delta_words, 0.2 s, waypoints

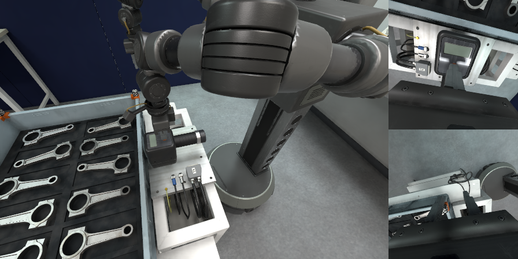R -261 399 794, 0 100 0, 96 0 26, 47. L -102 441 364, 0 100 0, -25 0 97, 0. Base. Camera 632, 1 75 67, 100 -1 0

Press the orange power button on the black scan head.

R right 0 L down 4 tipaway 0
